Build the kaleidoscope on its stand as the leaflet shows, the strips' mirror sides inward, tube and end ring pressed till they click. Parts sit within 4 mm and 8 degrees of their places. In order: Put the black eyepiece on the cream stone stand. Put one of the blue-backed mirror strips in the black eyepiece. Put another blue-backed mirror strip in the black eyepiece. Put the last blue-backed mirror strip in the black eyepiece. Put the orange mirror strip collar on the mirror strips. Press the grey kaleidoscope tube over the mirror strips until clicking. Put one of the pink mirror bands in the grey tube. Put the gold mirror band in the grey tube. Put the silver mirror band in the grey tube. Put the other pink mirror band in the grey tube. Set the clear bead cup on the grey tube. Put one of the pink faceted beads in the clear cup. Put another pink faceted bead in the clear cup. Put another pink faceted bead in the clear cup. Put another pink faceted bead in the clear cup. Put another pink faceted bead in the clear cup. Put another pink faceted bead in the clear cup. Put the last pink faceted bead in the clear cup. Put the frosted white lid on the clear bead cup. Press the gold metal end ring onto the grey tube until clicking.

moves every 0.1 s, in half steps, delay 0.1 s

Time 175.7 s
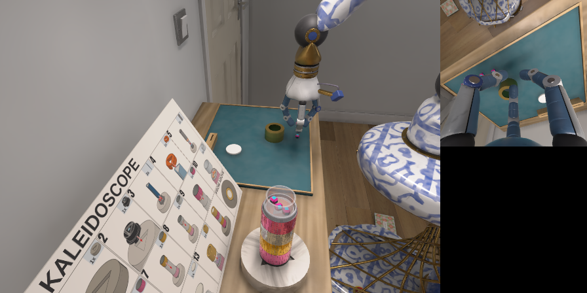C538 R553613420500600499404500471025t500480646i518510646m482510646e613496408

R519546560502508501500
R512538538503506499500
R505522517
R502508505500502500500
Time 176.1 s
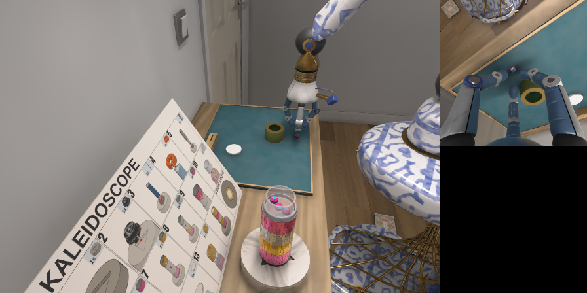C538 R557622433500600500403500477025t500480646i518510646m482510646e608499414

hold
R500498500
hold
hold
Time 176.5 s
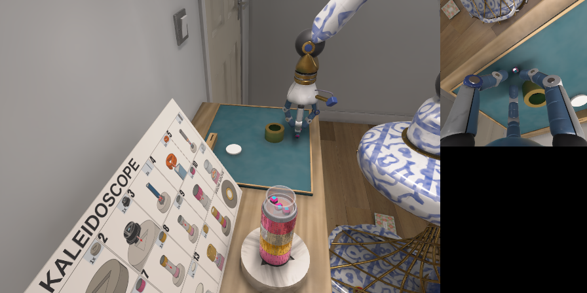C538 R557623434500600500402500478025t500480646i518510646m482510646e607499415

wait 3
R499512496
R499524491
R498528493
R499524497e479510499
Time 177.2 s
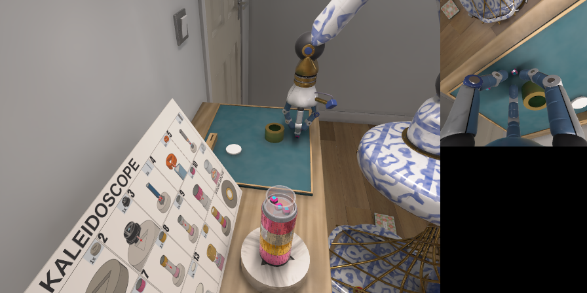C538 R557626433500600500402500478025t500480646i518510646m482510646e605500415

R500522500
R500520500
R500512500
hold
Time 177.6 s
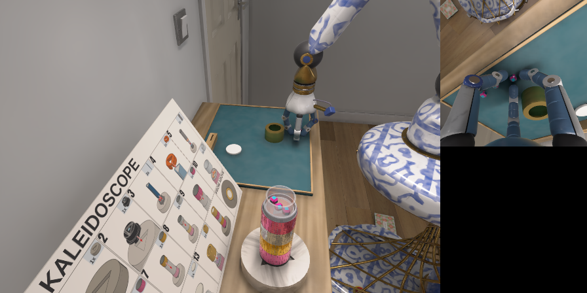C538 R557631433500600500402500478025t500480646i518510646m482510646e602502415

Rt500499501m500500501
hold
Rt500501501i498500501m501499501
Rt500504500i496498500m504498500
R500502500500500500500t500505500i496498500
R500502500t500505500i495497500m505497500
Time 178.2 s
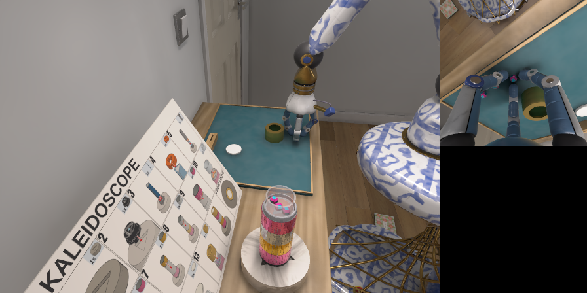C538 R557631433500600500402500478020t500482647i516509647m484509647e602502415

Rt500505500i496498500m504498500
Rt500505500i496498500m504498500
Rt500505500i495497500m505497500
Rt500501500i499500500m501500500
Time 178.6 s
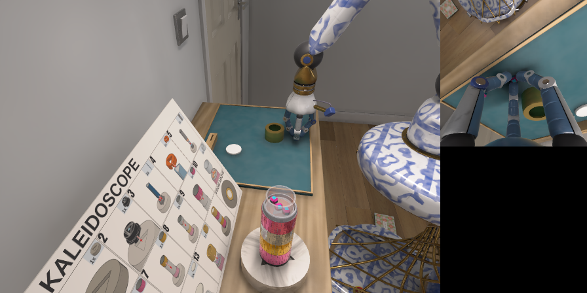C538 R557630433500600500402500478011t500487647i512507647m488507647e602502415

Rt500503498i495497497m505497497
Rt500507496i491495494m509495494
Rt500509495i489493493m511494493
hold
Rt500508496i490494494
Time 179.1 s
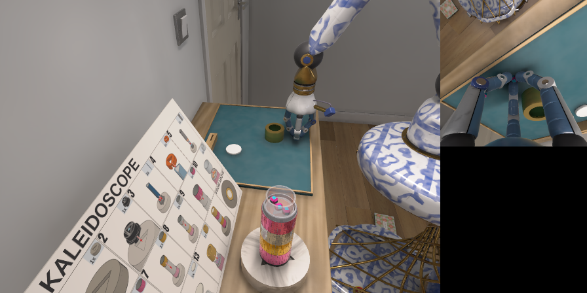C538 R557631433500600500402500478008t500488646i511506646m490506646e602502415

Rm510495495
hold
R500498500
R501486498
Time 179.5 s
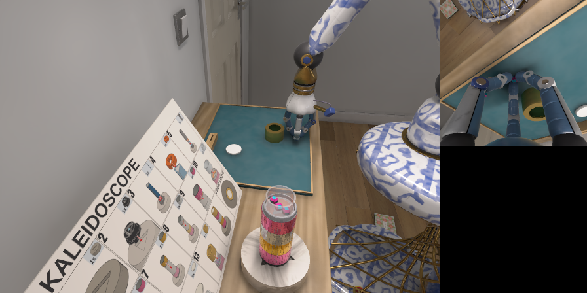C538 R557631433500600500402500478008t500489646i511506646m490506646e602502415

R499470496
R495452483
R486440468
R476434447
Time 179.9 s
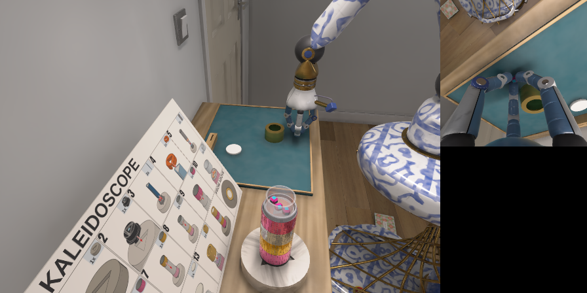C538 R557625431500600500402500478008t500489646i511506646m490506646e606500413

R471434431
R467440419
R464444415
R463448413
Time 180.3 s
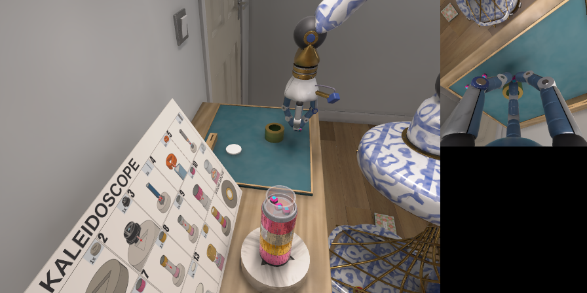C538 R551612418500600501402500478008t500489646i511506646m490506646e612496406

R463452411
R463454411
R463454411
R463454411
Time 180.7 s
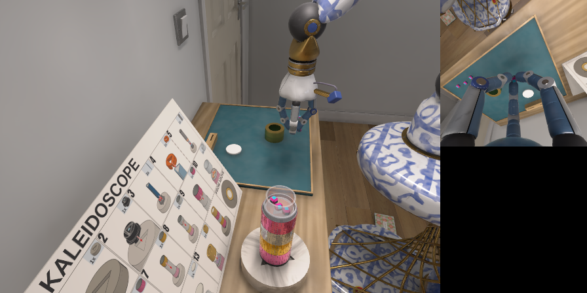C538 R543601399500600501402500478008t500489646i511506646m490506646e613496401

R463454411
R461452410
R463452411
R463454411
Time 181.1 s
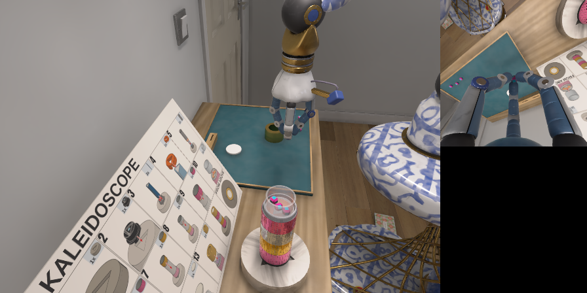C538 R535591381500600501402500478008t500489646i511506646m490506646e608497397

R463454411
R461454410
R461454410
R461460410
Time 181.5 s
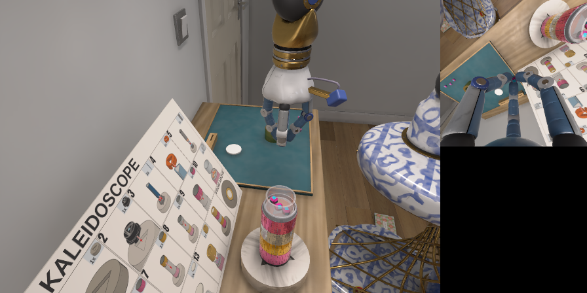C538 R527581362500600501402500478008t500489646i511506646m490506646e600501392

R462466408
R461482410
R465500418
R476522443
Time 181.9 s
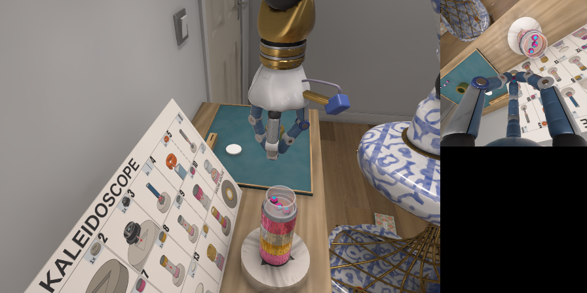C538 R519574343500600501402500478008t500489646i511506646m490506646e590509383

R487534470
R495526490
hold
hold
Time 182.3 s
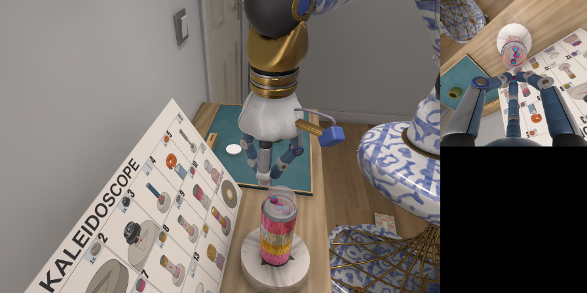C538 R515579335500600501402500478008t500489646i511506646m490506646e584515377

hold
hold
hold
hold
R513500494
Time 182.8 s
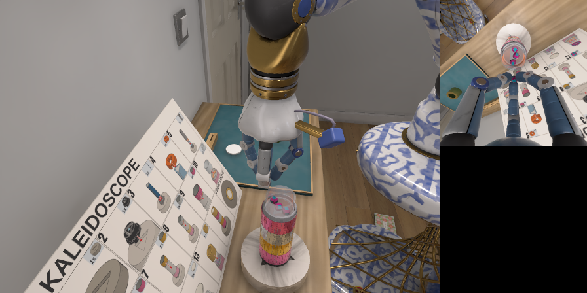C538 R515579335500600500402500478008t500489646i511506646m490506646e585515378

R524502487
R530504481
R530506481
R526510486
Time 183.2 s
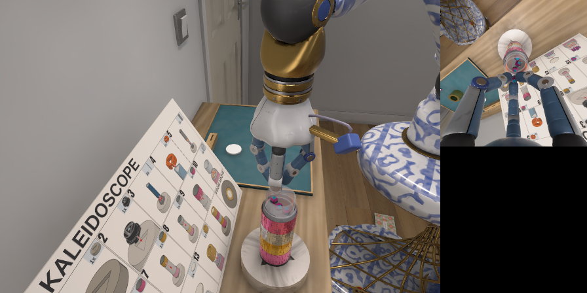C538 R520580332500600500402500478008t500489646i511506646m490506646e587513377

R520514490
R511510493
hold
R500500500
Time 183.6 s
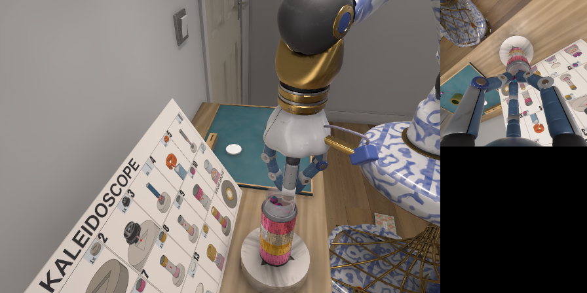C538 R524582330500600500402500478008t500489646i511506646m490506646e589511377

hold
Rt500506497i492495496m507496496
Rt500502499i497498499m502499499
Rt500499500i501500500m499500500
Rt500499500i501501500m499501500
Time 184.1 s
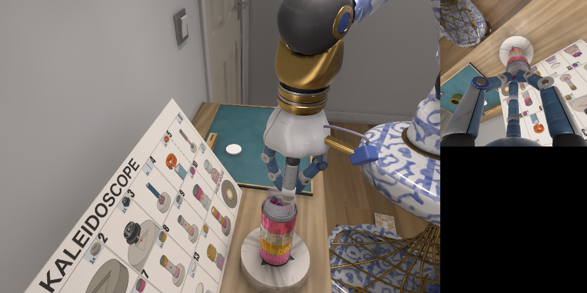C538 R524582330500600500402500478009t500488646i511506647m489506646e589511377

Rt500498500i501501500m499501500
Rt500498500i502501500m498501500
Rt500494500i505503500m495503500
hold
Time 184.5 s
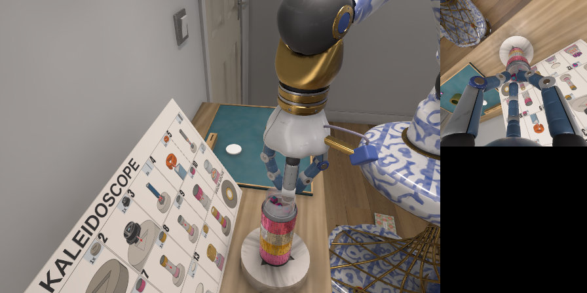C538 R524582330500600500402500478014t500485646i513508647m487507646e589511377

Rt500496500m496502500
Rt500498500
hold
hold
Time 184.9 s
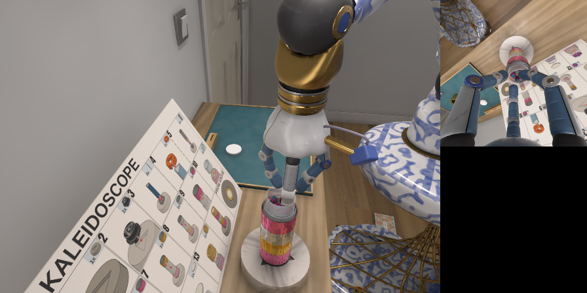C538 R524582330500600500402500478024t500480646i518510647m483510646e589511377

hold
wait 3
R504478508500498500500
R507462522
R519472555498496499500
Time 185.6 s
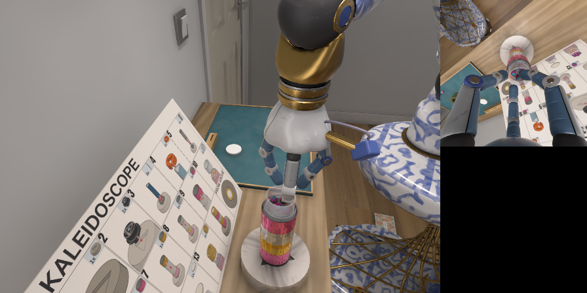C538 R524580331500600500403500477024t500480646i518510647m482510646e590510378

R527496586500492500500
R534516603500490500500
R534532603501490498500
R534542603501490498500
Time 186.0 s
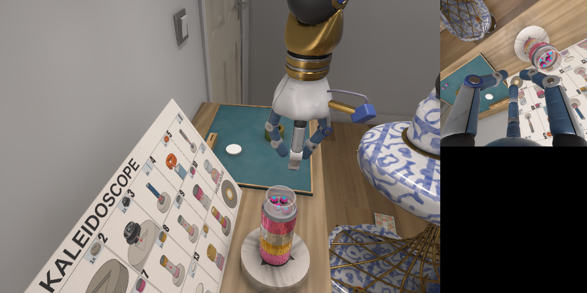C538 R530580348499600500404499472024t500480646i518510647m482510646e599503387

R532544602501490498500
R532544602500490500500
R532546602503490499500
R532546602503490499500
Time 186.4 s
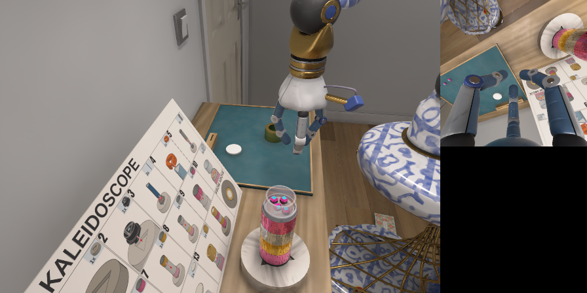C538 R537589370499600499406499465024t500480646i518510647m482510646e608498395

R533546600502488501500
R533546600500488500500
R533544600501490498500
R532546602503490499500
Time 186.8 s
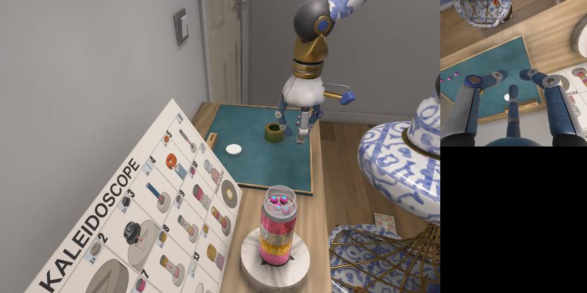C538 R544599391500600499410499457024t500480646i518510647m482510646e613495399

R532546602502488501500
R533546600502488501500
R534546603502490501500
R535546601503490499500
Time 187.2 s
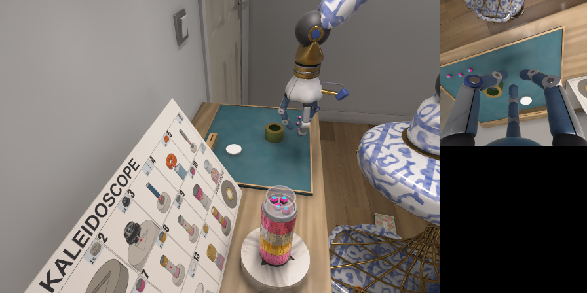C538 R551609412500600499414500450024t500480646i518510647m482510646e614495404

R533546600503490499500
R531544600502492501500
R531542593502492501500
R526534577502494501500
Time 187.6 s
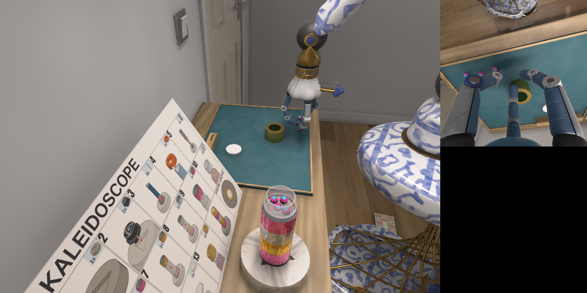C538 R558619433500600499417499444024t500480646i518510647m482510646e611497412

R519524555502496501500
R509512529
R503504510
hold
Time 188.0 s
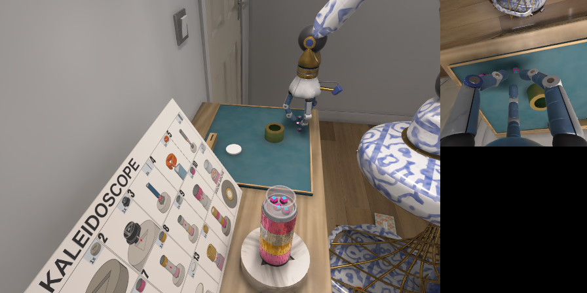C538 R561623443499600500419499442024t500480646i518510647m482510646e609499418

R500500500501500498500
hold
hold
hold
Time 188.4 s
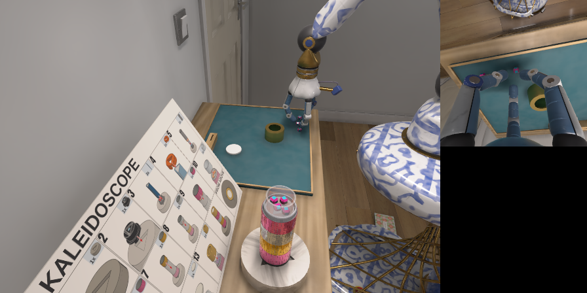C538 R561623443500600500419500442024t500480646i518510647m482510646e609499418

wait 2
R500510494
R500522489
R499528491
R499526496
R501522498
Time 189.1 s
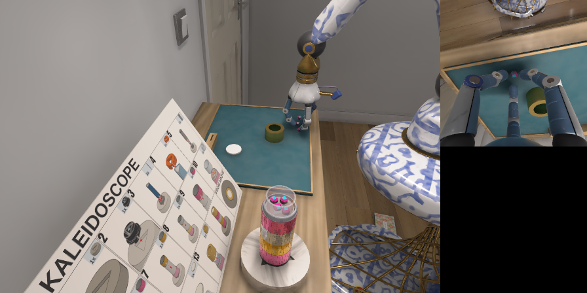C538 R561627441500600500419500442024t500480646i518510647m482510646e606501419

R500520500
R500512500
hold
hold
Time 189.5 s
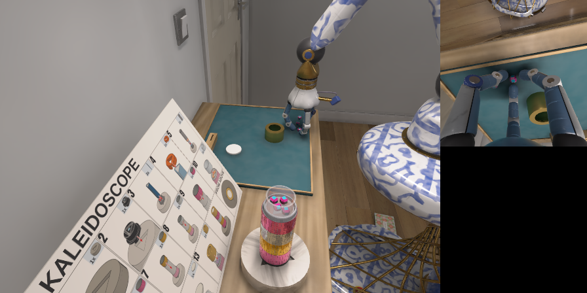C538 R561631441500600500419500442024t500480646i517510646m482510646e604502420

R500502500t500504500i496498500m504498500
R500500500
Rt500504500
Rt500504500i496498500m504498500
Rt500504500i496498500m504498500
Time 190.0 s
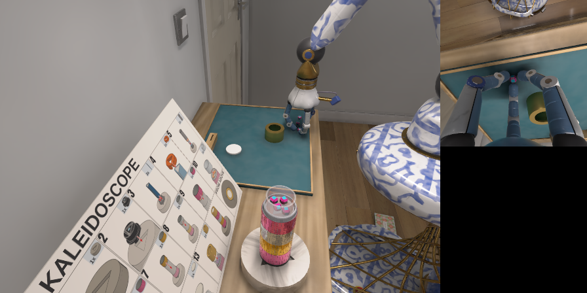C538 R561631441500600500419500442017t500484646i514508646m486508646e604502420

Rt500504500i496498500m504498500
Rt500504500i496498500m504498500
R502500501t500502499i498498499m503499499
Rt500505497i494496496m507496496
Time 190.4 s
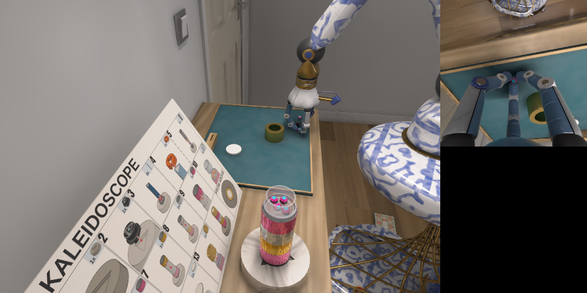C538 R561630441500600500419500442010t500487647i511507647m488507647e604502420

Rt500508495i490494493m511494493
hold
Rm509494494
hold
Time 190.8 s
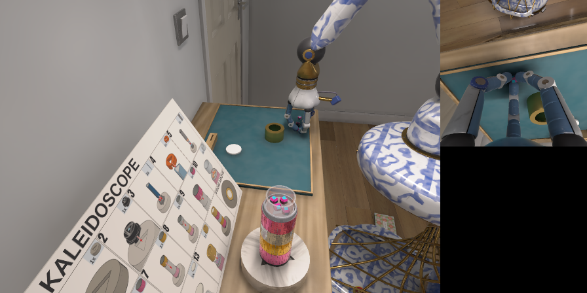C538 R561631441500600500419500442008t500488646i510506646m490506646e604502420

hold
R498484499m509494495
R498466495
R493448478
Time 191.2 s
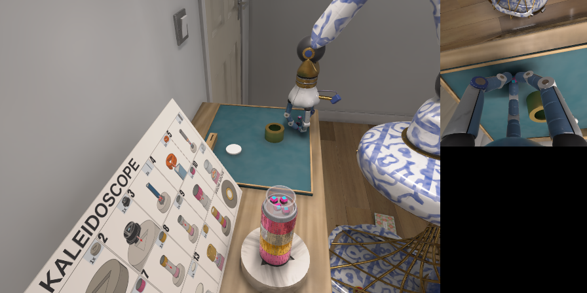C538 R561629441500600500419500442008t500488646i510506646m490506646e605502420

R484438461
R473432438
R466434420
R461440410
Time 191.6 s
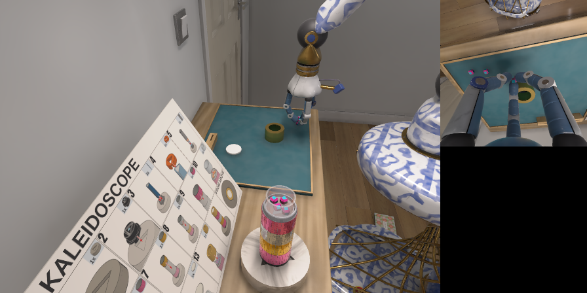C538 R557615431500600501419500442008t500488646i510506645m490506646e612497412

R459446405
R460450403
R460452403
R458454401
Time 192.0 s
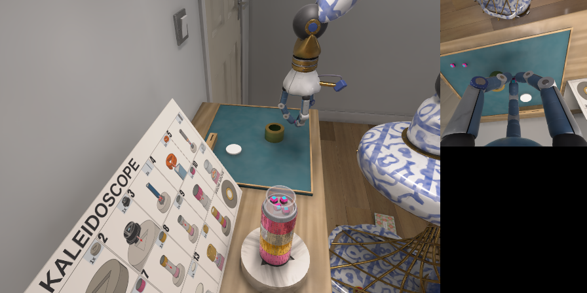C538 R548604412500600501419501442008t500488646i510506645m490506646e615495405

R458454401
R458454403
R460454403
R460454403497498501500
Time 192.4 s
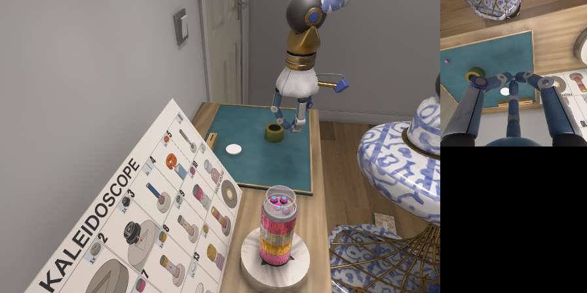C538 R539594391500600501418501442008t500488646i510506645m490506646e613496401

R460454403
R460454403
R458454403
R458454403e456522463
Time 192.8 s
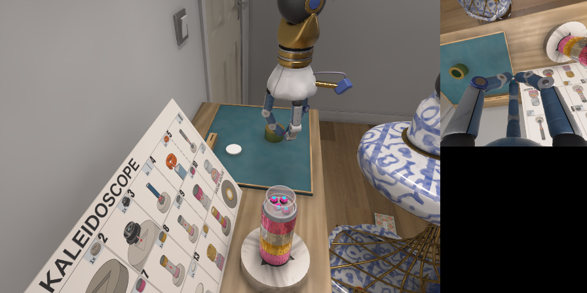C538 R531584371500600501419500441008t500488646i510506645m490506646e606498397

R460456401
R460458401
R458464401
R458482403
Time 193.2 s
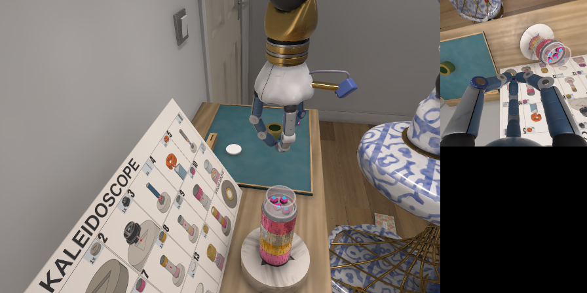C538 R522575350500600501419500442008t500488646i510506645m490506646e595504389

R460500408
R472522435
R485536465
R493528489i492494496m509493495
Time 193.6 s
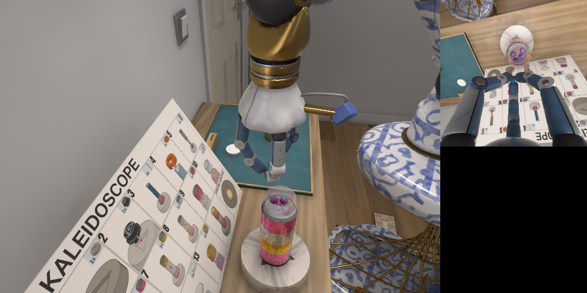C538 R515576333500600501419501442008t500488646i510506645m490506646e584515378

R496512499
hold
hold
hold
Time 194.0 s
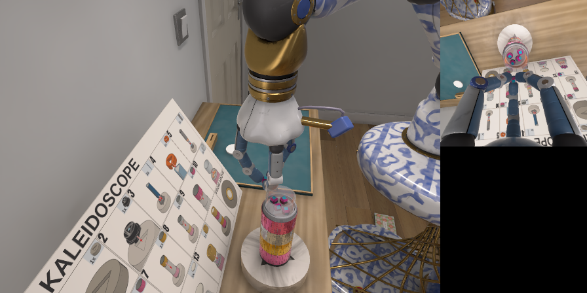C538 R515579333500600500419500442008t500488646i510506646m490506646e583516377

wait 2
R513500494
R525502488
R533504484
R532506486
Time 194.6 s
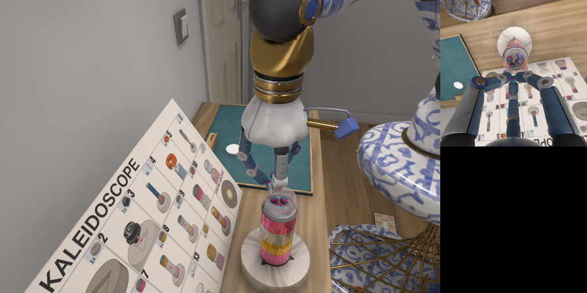C538 R517579332500600500419500442008t500488646i510506646m490506646e585514377

R530512487
R523514489
R513510494
R504504499
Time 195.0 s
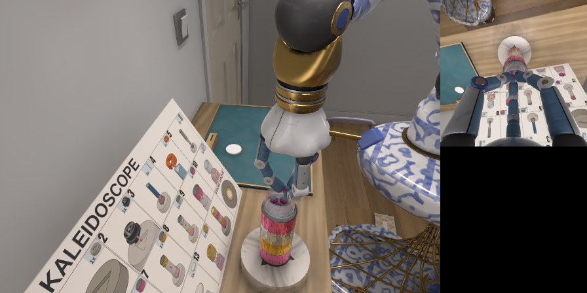C538 R523582329499600500419500441008t500488646i510506646m490506646e588512377

hold
hold
Rt500506497i494496496m507495496
Rt500502499i498499499m502498499
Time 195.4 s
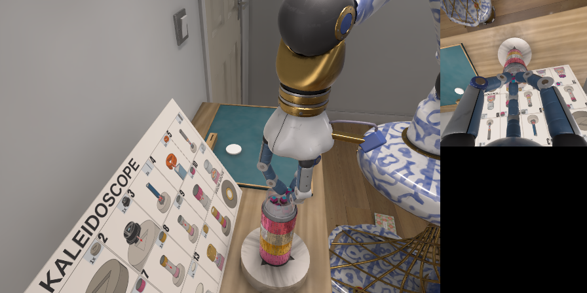C538 R524582329500600500419500441008t500488646i510506646m490506646e589511377

Rt500499500i501500500m499500500
Rt500499500i501501500m499501500
Rt500498500i502501500m499501500
Rt500498500i502501500m498501500
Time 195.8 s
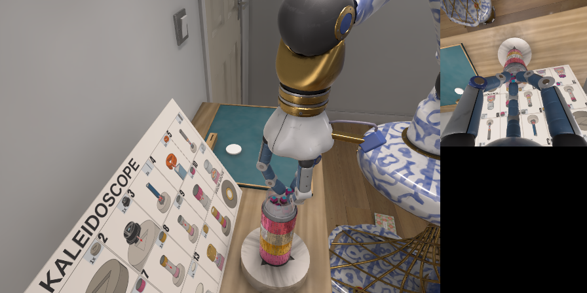C538 R524582329500600500419500441012t500486646i512507646m488507646e589511377

Rt500495500i505503500m495503500
Rm495503500
Rt500496500
hold
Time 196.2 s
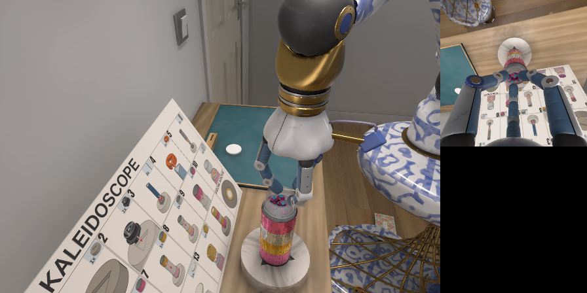C538 R524582329500600500419500441021t500481646i516509646m484509646e589511377

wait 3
Ri501501500
hold
hold
R502478507
R505460521
R518468553500502500500
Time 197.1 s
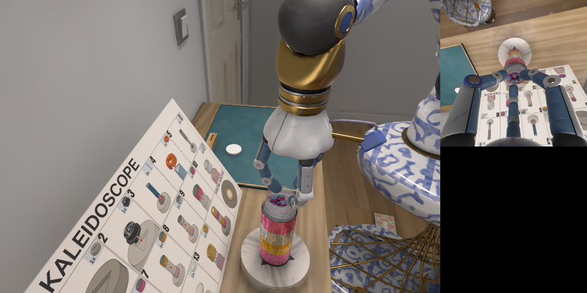C538 R524581329500600500419500441025t500480646i518510646m483510646e589511378

R528494584501504498500
R532514602501504498500
R531528604
R530536604500504500500
